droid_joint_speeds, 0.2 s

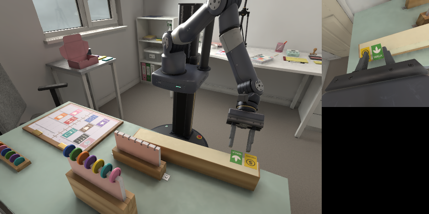R joints -60 63 78 90 -42 130, 494 449 881, 82 7 -57, 8 -100 0, 42. Torso joints 540. Base. Camera 977 420 1293, -74 -41 -53, -48 88 -1

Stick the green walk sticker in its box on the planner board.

[0.00, 0.00, 0.04, -0.04, 0.00, 0.05, 0.61, 0.000, 0.000, 0.000, 0.00]
